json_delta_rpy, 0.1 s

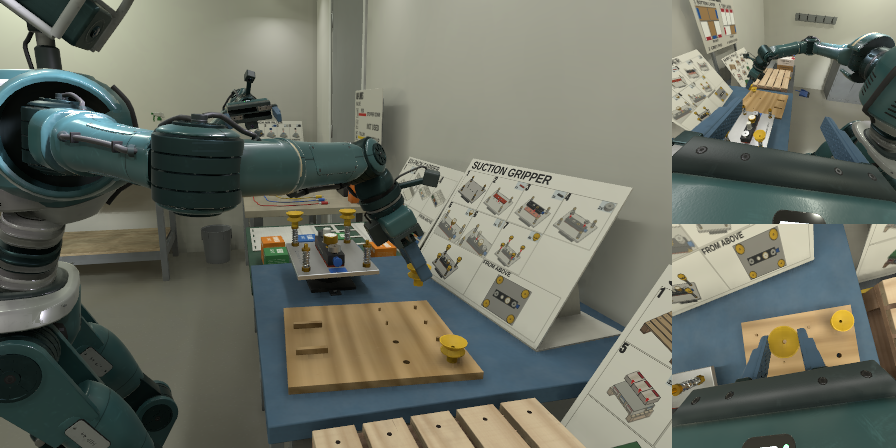R 550 -400 124, 48 -14 -87, -27 -96 0, 37. L 434 125 351, -15 -96 -22, -97 18 -14, 110. Base. Camera 106 -963 386, 44 86 -26, 89 -45 1

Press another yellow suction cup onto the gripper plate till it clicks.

{"right": {"position": {"x": -3.7, "y": 26.0, "z": 10.7}, "rotation": {"roll": -0.1, "pitch": -0.2, "yaw": 3.7}, "grip": 0.29}}
